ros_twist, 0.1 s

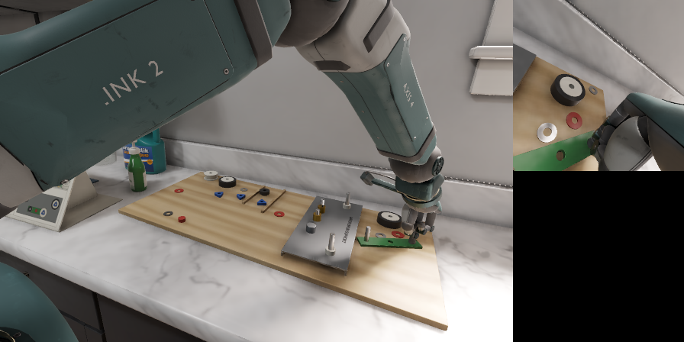R 728 -211 27, 1 0 -100, 95 -33 1, 0, tips 21 44 80, 17 48 125, 6 43 75. Base. Camera 103 -232 362, 76 55 -34, 60 -80 3

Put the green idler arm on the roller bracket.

twist: {linear: {x: -0.054, y: -0.056, z: 0.004}, angular: {x: 0.01, y: 0.02, z: -0.11}}
gripper: {position: 0.000}
thumb: {thumb_x: 0.000, thumb_y: 0.000, thumb_z: 0.000}
index: {index_x: -0.002, index_y: -0.015, index_z: -0.012}
middle: {middle_x: 0.000, middle_y: 0.000, middle_z: 0.000}
cmd_vel: {linear: {x: 0.000, y: 0.000}, angular: {z: 0.00}}
